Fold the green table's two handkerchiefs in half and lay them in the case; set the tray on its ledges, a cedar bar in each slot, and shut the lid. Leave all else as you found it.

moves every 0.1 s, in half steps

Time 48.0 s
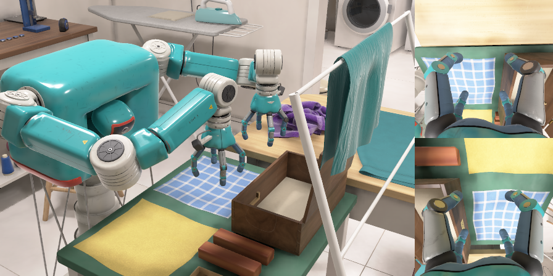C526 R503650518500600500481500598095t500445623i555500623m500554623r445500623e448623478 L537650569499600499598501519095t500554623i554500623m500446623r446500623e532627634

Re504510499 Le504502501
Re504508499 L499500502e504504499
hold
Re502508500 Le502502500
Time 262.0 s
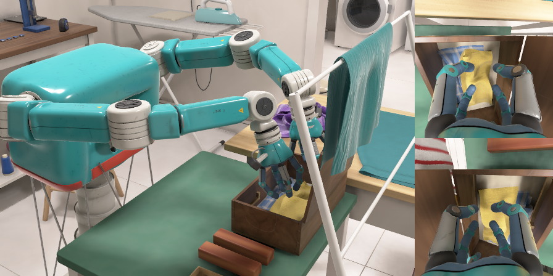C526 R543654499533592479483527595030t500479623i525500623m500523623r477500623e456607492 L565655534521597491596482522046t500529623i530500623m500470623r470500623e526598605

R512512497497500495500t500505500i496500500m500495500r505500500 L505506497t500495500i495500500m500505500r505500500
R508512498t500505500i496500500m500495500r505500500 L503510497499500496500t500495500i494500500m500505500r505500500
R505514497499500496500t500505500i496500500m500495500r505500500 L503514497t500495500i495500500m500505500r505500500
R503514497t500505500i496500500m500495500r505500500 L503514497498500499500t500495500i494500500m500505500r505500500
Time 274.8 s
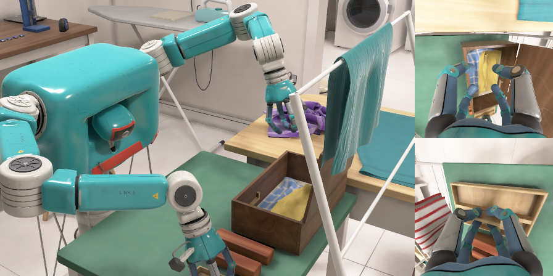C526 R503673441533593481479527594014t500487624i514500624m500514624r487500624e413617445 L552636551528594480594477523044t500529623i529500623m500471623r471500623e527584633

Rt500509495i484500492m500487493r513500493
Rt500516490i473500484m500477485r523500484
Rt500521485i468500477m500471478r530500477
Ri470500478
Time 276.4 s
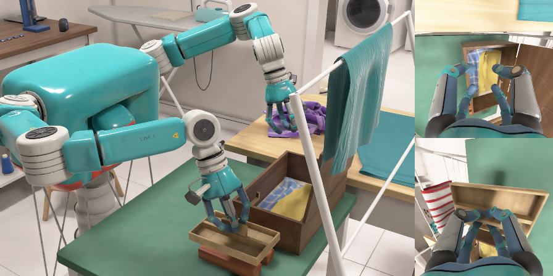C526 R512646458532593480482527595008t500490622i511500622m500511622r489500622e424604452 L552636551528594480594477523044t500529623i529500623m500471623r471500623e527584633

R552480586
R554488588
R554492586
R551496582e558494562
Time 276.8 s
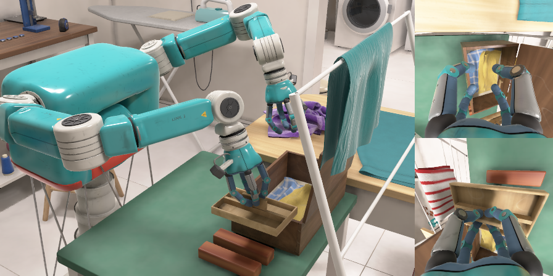C526 R524643476532593480482527595008t500490622i511500622m500511622r489500622e438602464 L552636551528594480594477523044t500529623i529500623m500471623r471500623e527584633

R549498581e553494567
R545500575e549498566
R541504566
R531508552
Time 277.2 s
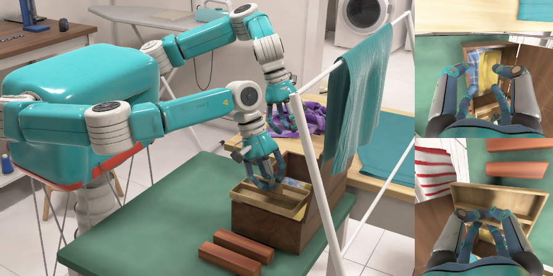C526 R534644492531593480482527595008t500490622i511500622m500511622r489500622e449602479 L552636551528594480594477523044t500529623i529500623m500471623r471500623e527584633

R524506541
R514502525500500498500
R508500517
hold
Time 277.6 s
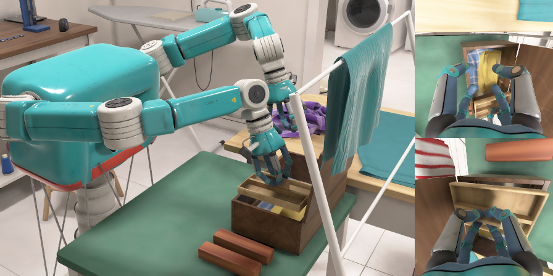C526 R538646499532593480483527595008t500490622i511500622m500511622r489500622e453603486 L552636551528594480594477523044t500529623i529500623m500471623r471500623e527584633

hold
R498498500
R498498500
hold
hold
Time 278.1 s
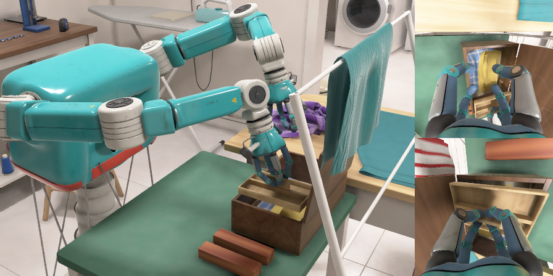C526 R538646499532593480483527595008t500490622i511500622m500511622r489500622e453603486 L552636551528594480594477523044t500529623i529500623m500471623r471500623e527584633

R498500500
R498506499500498502500
R498514499
R498520500t500518488i471501479m500471478r529501477
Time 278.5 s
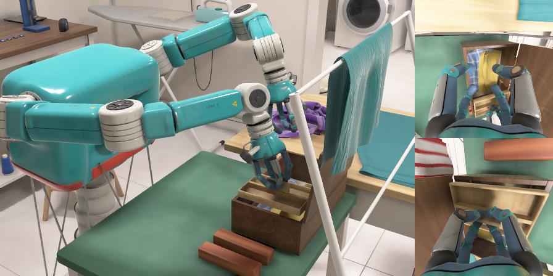C526 R538648499531593480481526595008t500490622i511500622m500511622r489500622e453604485 L552636551528594480594477523044t500529623i529500623m500471623r471500623e527584633

R498528500502500500500
R498534499
R498538499
R498538500
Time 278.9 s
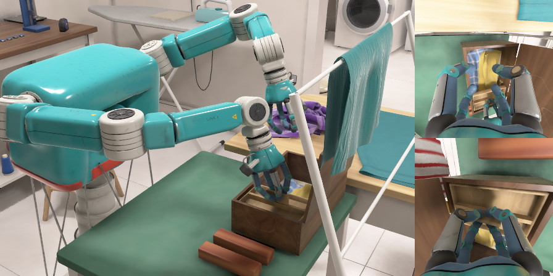C526 R538656498531593481482526595008t500489622i511500623m500511622r489500622e453609484 L552636551528594480594477523044t500529623i529500623m500471623r471500623e527584633

R496532501
R498524500
R498514500
R499506502
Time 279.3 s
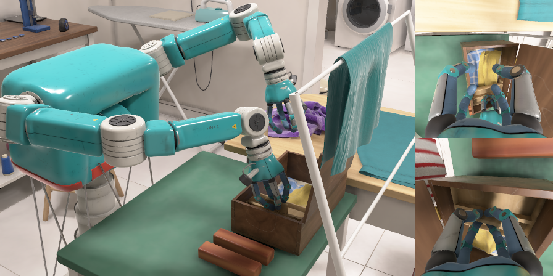C526 R538663498531593481482526595008t500489622i511500623m500511622r489500622e453612484 L552636551528594480594477523044t500529623i529500623m500471623r471500623e527584633

R499500502
Ri472501479r529501477
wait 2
Rt500509494i484501491m500484490r516501490
R498496500t500499500i499500500m500499500r501500500
Rt500499500i501500500m500501500r499500500
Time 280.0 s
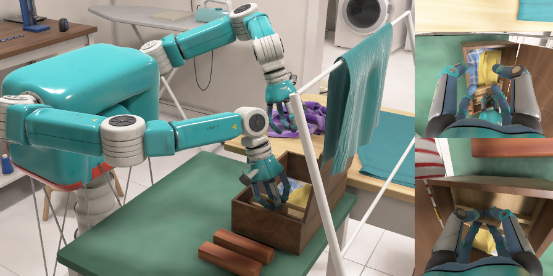C526 R538663498531593481481525595010t500488622i511500623m500512622r488500623e453613484 L552636551528594480594477523044t500529623i529500623m500471623r471500623e527584633

Rt500498500i503500500m500503500r497500500
R500492500t500497499i503500499m500504499r497500499
R498486500t500492500i509500500m500508500r492500500
R496476501500504500500t500491500i509500500m500508500r491500500
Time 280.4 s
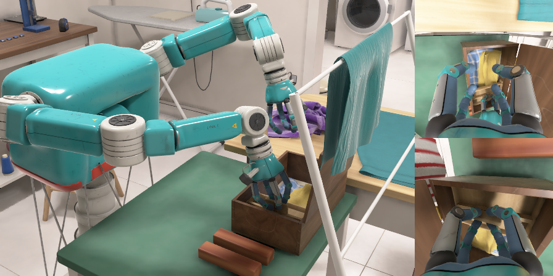C526 R538662498531593481482525595019t500484622i515500623m500516622r484500622e453612484 L552636551528594480594477523044t500529623i529500623m500471623r471500623e527584633

R489468498504510499500t500494501m500506501r493500501
R480462495508518498500i503500500r497500500e489474482
R472458488510526500500m500501500
R469458489512532499500
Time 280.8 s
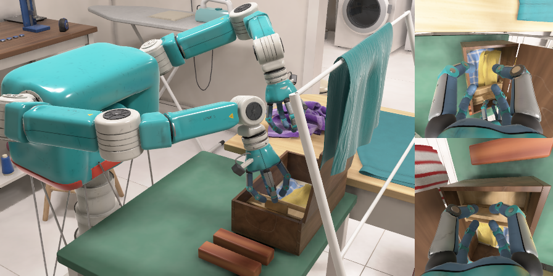C526 R534654497529594482494521598030t500478623i522500623m500522623r478500623e451607481 L552636551528594480594477523044t500529623i529500623m500471623r471500623e527583633

R469464489512534497500
R475472492510526498500
R483480496506516501500
R492490500
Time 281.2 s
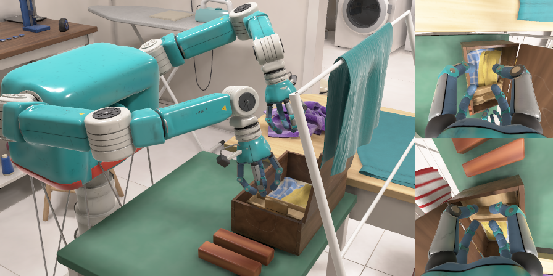C526 R529649495527595483513514598030t500478623i522500623m500522623r478500623e448605476 L552636551528594480594477523044t500529623i529500623m500471623r471500623e527584633

R496494499500502500500
R498498499
hold
hold
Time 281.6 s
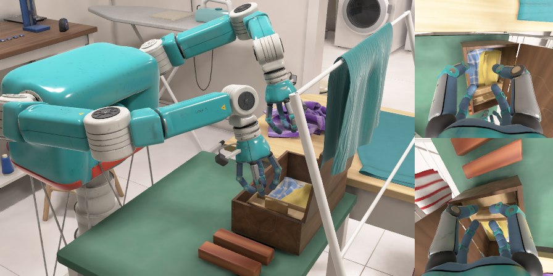C526 R529648495527595483514513598030t500478623i522500623m500522623r478500623e448605476 L552636551528594480594477523044t500529623i529500623m500471623r471500623e527584633

hold
Rt500498501i504500502m500502501r496500502
Rt500486504i517500504m500514504r481500504
Rt500470505i550500500m500533505r459500503
Rt500457500i558500493m500544500r442500492
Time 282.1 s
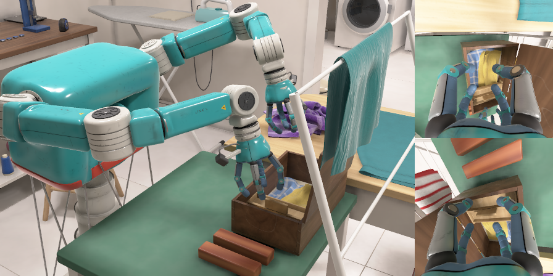C526 R529648495527595483514514598070t500458628i550500628m500541628r453500628e448605476 L552636551528594480594477523044t500529623i529500623m500471623r471500623e527584633

Rt500465497i552500485m500539496r449500487
Rt500477495i533500483m500524495
Ri517500489r484500491
Ri510500493r489500492
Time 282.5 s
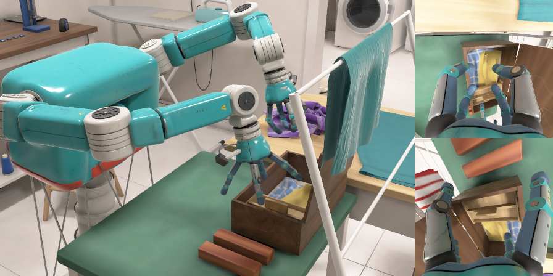C526 R529648495527595483514514598126t500428623i593500611m500572624r411500615e448605476 L552636551528594480594477523044t500529623i529500623m500471623r471500623e527584633

Ri505500496r491500493
R493496496502504500500t500510500m500492500
R483496488506510499500t500513500m500488500
R466496471512520499500
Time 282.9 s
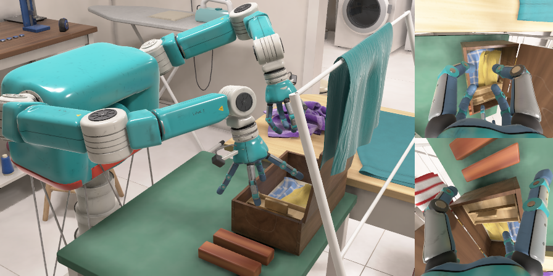C526 R526648493526595485519510598111t500438624i594500610m500563624r404500609e446605474 L552636551528594480594477523044t500529623i529500623m500471623r471500623e527584633

R450496455518530500500t500508499m500490499
R435500444524538498500t500506500m500490500
R423506436526540498500t500505500m500489500
R419518439523536501500t500505500m500489500e418516427
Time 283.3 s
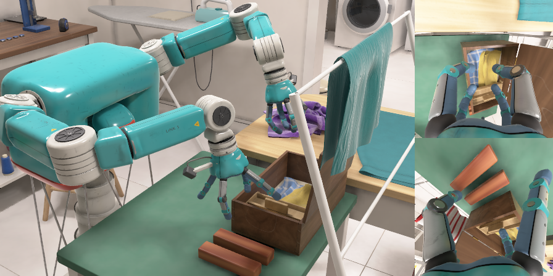C526 R512650480525597495546493589093t500445623i594500610m500552624r404500609e434608459 L552636551528594480594477523044t500529623i529500623m500471623r471500623e527584633

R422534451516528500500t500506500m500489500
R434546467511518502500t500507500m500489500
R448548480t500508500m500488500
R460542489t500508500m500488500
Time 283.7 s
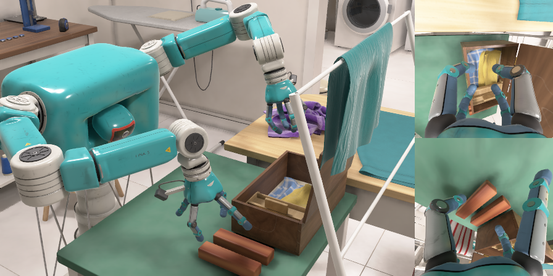C526 R499660473524597498555488582072t500454623i594500610m500539624r404500609e419613449 L552636551528594480594477523044t500529623i529500623m500471623r471500623e527584633

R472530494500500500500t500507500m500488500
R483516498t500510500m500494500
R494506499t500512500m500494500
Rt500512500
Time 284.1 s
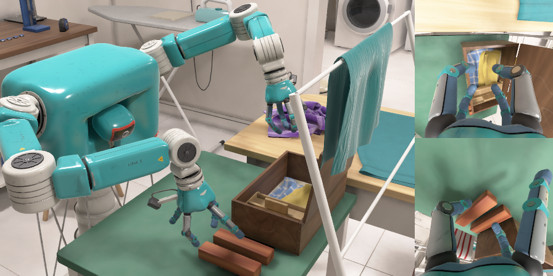C526 R496664473524597498555488582050t500466623i594500610m500530624r404500609e416615447 L552636551528594480594477523044t500529623i529500623m500471623r471500623e527584633

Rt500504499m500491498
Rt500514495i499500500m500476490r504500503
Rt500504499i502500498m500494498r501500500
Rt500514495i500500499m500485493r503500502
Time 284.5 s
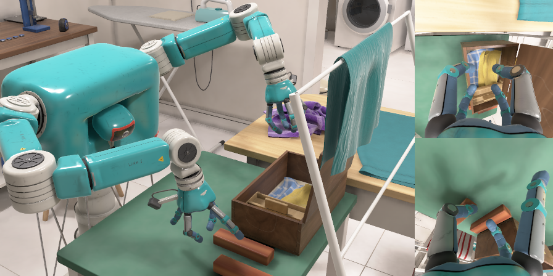C526 R496664473524597498555488582025t500476621i592500612m500515619r406500610e416615447 L552636551528594480594477523044t500529623i529500623m500471623r471500623e527584633

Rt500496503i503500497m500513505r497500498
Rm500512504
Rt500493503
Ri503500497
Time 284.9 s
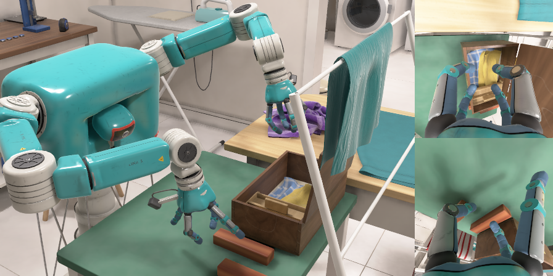C526 R496664473524597498555488582038t500473623i592500612m500525623r403500608e416615447 L552636551528594480594477523044t500529623i529500623m500471623r471500623e527584633

R501496498t500496500m500506501
R508496490498500500500t500497500
R518498479495500503500m500503500
R529498466493500506500
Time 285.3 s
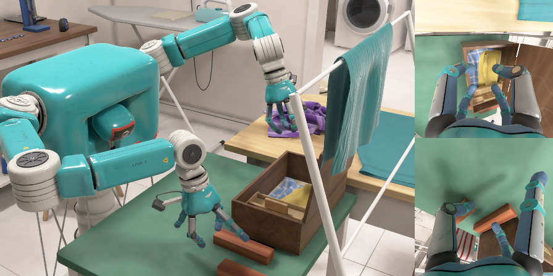C526 R499664469522597496555491583046t500470623i591500613m500530623r403500608e418615448 L552636551528594480594477523044t500529623i529500623m500471623r471500623e527584633

R535496458491502506500
R537498456489502505500
R530498464491500504500
R521496474493500504500
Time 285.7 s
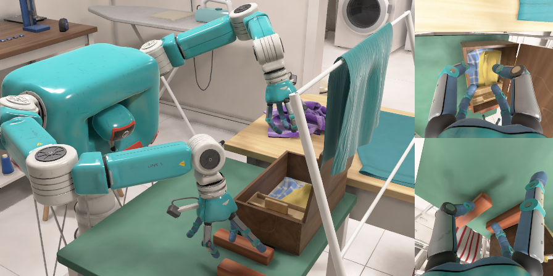C526 R506664461518598490556498583046t500470623i591500613m500530623r403500608e425614452 L552636551528594480594477523044t500529623i529500623m500471623r471500623e527584633

R511496485
hold
hold
hold
R502502500
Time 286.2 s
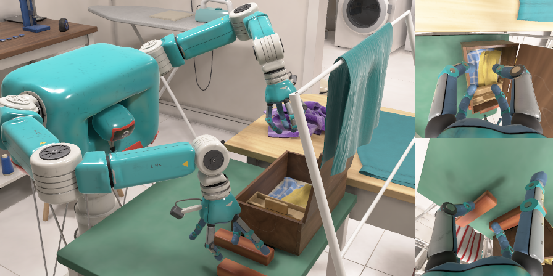C526 R507664459517598489556500583046t500470623i591500613m500530623r403500608e426614453 L552636551528594480594477523044t500529623i529500623m500471623r471500623e527584633

R504510499
R506520499
R505526497
R507530496498498500500
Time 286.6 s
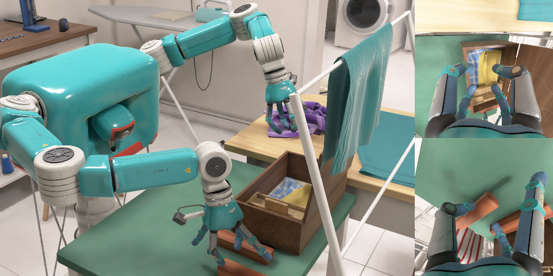C526 R509668459517598489556500583046t500470623i591500613m500530623r403500608e427617454 L552636551528594480594477523044t500529623i529500623m500471623r471500623e527584633

R507532496
R505528497
R504520499
R502514500
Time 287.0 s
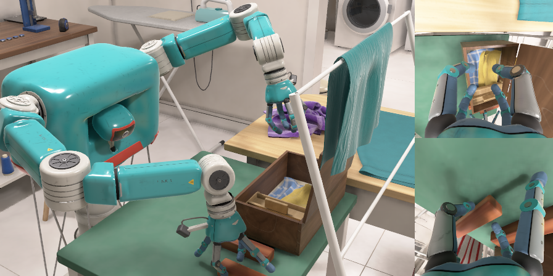C526 R510675458517598488555500583046t500470623i591500613m500530623r403500608e429620455 L552636551528594480594477523044t500529623i529500623m500471623r471500623e527584633

R500508500
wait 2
R498496500
hold
Rt500504500i505500495m500496500
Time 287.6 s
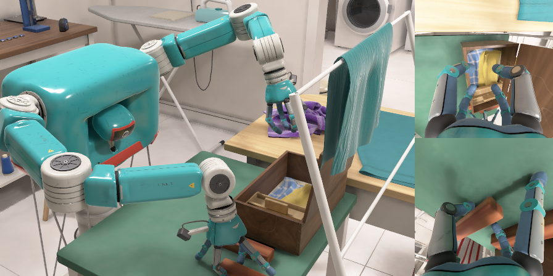C526 R511676458517598488556500583046t500470623i591500613m500530623r403500608e429621455 L552636551528594480594477523044t500529623i529500623m500471623r471500623e527584633

Rt500508500m500492500
Rt500509497i504500496m500487496r501500501
Rt500502500i505500496m500498500r501500500
Rt500501500m500499500
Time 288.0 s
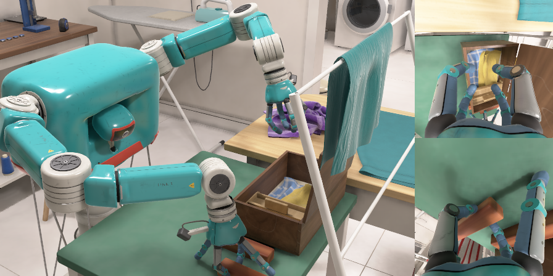C526 R511676458517598488556500583033t500476622i592500612m500523622r404500609e429621455 L552636551528594480594477523044t500529623i529500623m500471623r471500623e527584633

Rt500515494i502500498m500481491r501500501
Rt500527485i498500501m500464476r502500502
Rt500532477i495500504m500457464r504500503
Rt500531478i495500504m500458465r506500504
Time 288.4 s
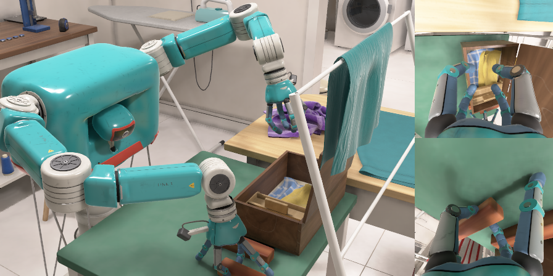C526 R511676458517598488556500583029t500479622i589500615m500522622r409500613e429621455 L552636551528594480594477523044t500529623i529500623m500471623r471500623e527584633

Ri496500503r506500504
R499492502t500530479r506500504
R499482502i498500501r506500504
R499470504e502480500
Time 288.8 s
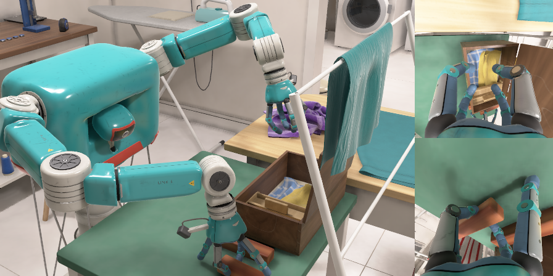C526 R511674458517598488556500583029t500479621i584500618m500522622r416500618e429620455 L552636551528594480594477523044t500529623i529500623m500471623r471500623e527584633

R501456514500500498500r506500503
R503446528
R504438549499498496500
R505434563497498497500i503500498r504500502
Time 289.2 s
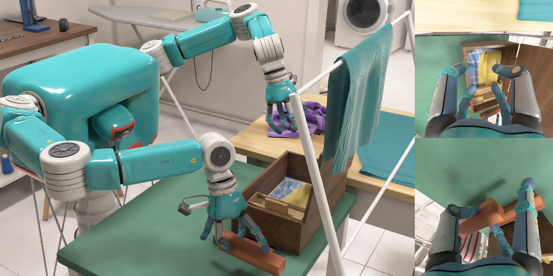C526 R511663465519597488555500584029t500479621i581500620m500522622r421500620e430614455 L552636551528594480594477523044t500529623i529500623m500471623r471500623e527584633

R507434572497498495500
R511436580497498495500
R519446580497498497500
R530458579
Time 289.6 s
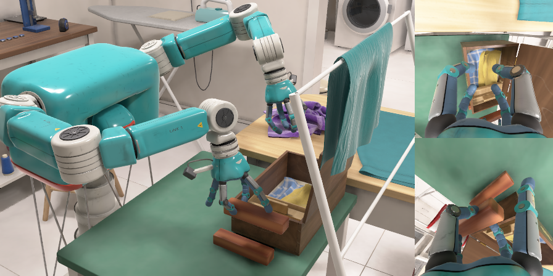C526 R514652480522596486554500584029t500479621i581500620m500522622r424500622e435608460 L552636551528594480594477523044t500529623i529500623m500471623r471500623e527584633

R539474577500500498500e546478553
R543486576e547486558
R545496575499500496500
R544506572
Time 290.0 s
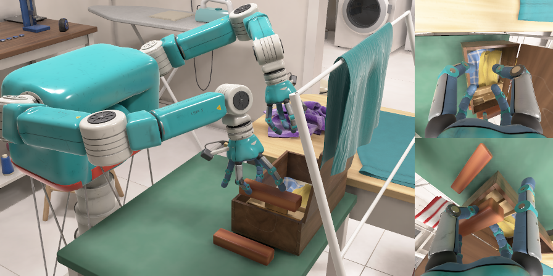C526 R525649499523596485554500584029t500479621i581500620m500522622r424500622e446606473 L552636551528594480594477523044t500529623i529500623m500471623r471500623e527584633

R540502562
R532504554
R522504540
R514500525
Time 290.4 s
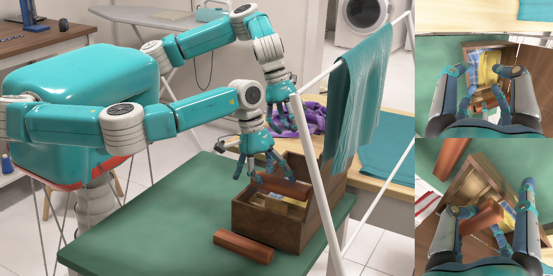C526 R531651509524596485554500584029t500479621i582500620m500522622r424500622e453606485 L552636551528594480594477524044t500529623i529500623m500471623r471500623e527584633

R507498511
R501496504
hold
hold
R498502500
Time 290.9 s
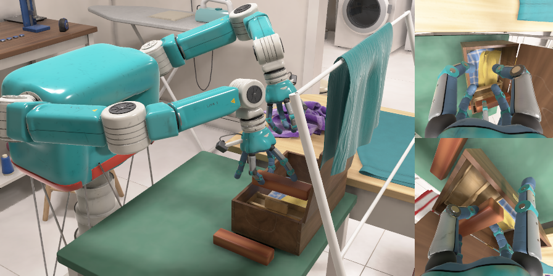C526 R532651510524596485554499584029t500479621i582500620m500522622r424500622e454606487 L552636551528594480594477523044t500529623i529500623m500471623r471500623e527584633

R498508499500498500500
R498518499
R498526499500498500500
R496532499
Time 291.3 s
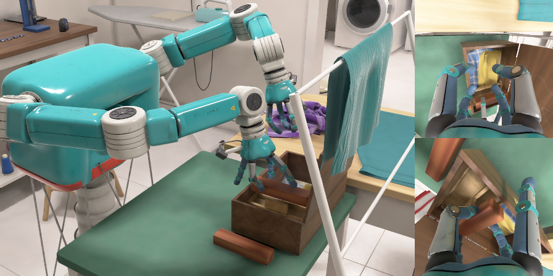C526 R532656509524596486553500585029t500479621i582500619m500522622r424500622e454609486 L552636551528594480594477523044t500529623i529500623m500471623r471500623e527584633

R496534499
R498530499
R498524500
R498518500
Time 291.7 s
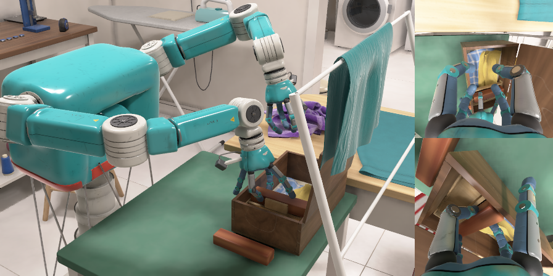C526 R532662509524596486553500585029t500479621i582500619m500522622r424500622e453613485 L552636551528594480594477523044t500529623i529500623m500471623r471500623e527584633

R499514502
R499510502
R498506500
hold
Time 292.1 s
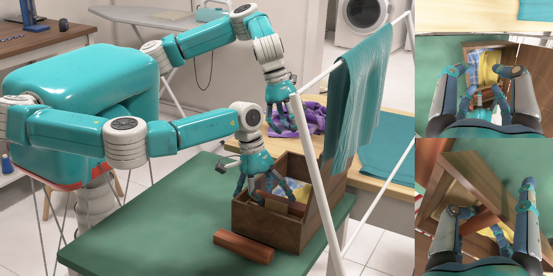C526 R532664509524596486553499585029t500480621i582500619m500522622r424500622e453615485 L552636551528594480594477523044t500529623i529500623m500471623r471500623e527584633

hold
Rt500523486i502500499m500465476
R498500500t500508496i501500500m500486494
Rt500499500m500500501
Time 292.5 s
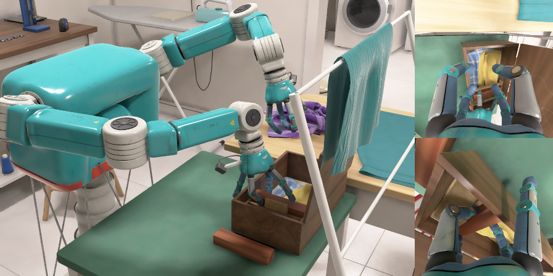C526 R532664509524596486553500585029t500479621i583500619m500522622r424500622e453615485 L552636551528594480594477523044t500529623i529500623m500471623r471500623e527584633

R498498500t500498500m500502500e500492500
R500492500t500497500m500503500
R498484500t500497500i501500500m500504500
R493470496i502500499m500503500r499500499
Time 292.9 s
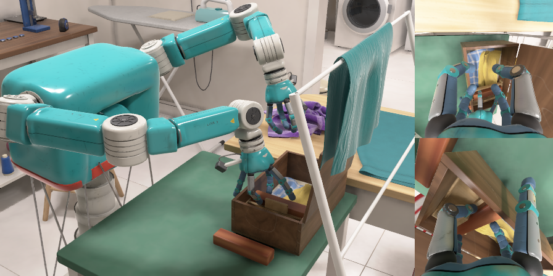C526 R531663509524596486553499585037t500475622i582500620m500526622r424500622e453613485 L552636551528594480594477523044t500529623i529500623m500471623r471500623e527584633

R486460485500500502500t500498500i505500497m500503500r494500497
R476454471501500504500t500497501i507500495m500503501r488500493
R468452462503500505500t500497501r486500492
R465456459503500505500t500497501i509500493r487500492
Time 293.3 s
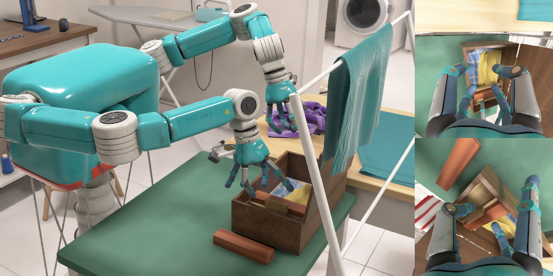C526 R526653502521597487553500585043t500472622i586500617m500529623r412500615e450608479 L552636551528594480594477523044t500529623i529500623m500471623r471500623e527584633

R466464461503500505500t500498501i508500494m500501500r490500493
R474474469503500503500m500501500r494500495
R483484481i503500497
R490490492500500502500i503500497
